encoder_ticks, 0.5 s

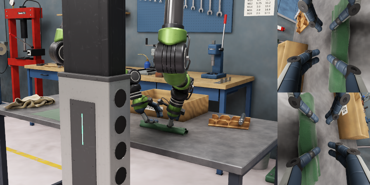R joints -22 -24 98 19 -68 -1, 354 -51 48, 62 42 -66, 73 0 68, 19, tips 0 -17 144, 12 19 147, -12 19 146. L joints -24 -23 97 19 -68 1, 356 40 48, 61 -43 -66, -73 0 -68, 19, tips 0 17 144, 12 -19 147, -12 -19 146. Torso joints 840. Base. Camera -1011 -862 458, 79 59 -17, 60 -80 0
1799,1779,3162,2264,1275,2038,19,0,-17,144,12,19,147,-12,19,146,1772,1788,3156,2261,1278,2060,19,0,17,144,12,-19,147,-12,-19,146,840,0,0,2048

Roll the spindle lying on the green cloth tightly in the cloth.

1837,1839,3108,2265,1256,2004,26,0,-23,147,12,19,146,-12,19,146,1814,1846,3104,2263,1259,2023,27,0,24,146,12,-19,147,-12,-19,147,839,0,0,2048
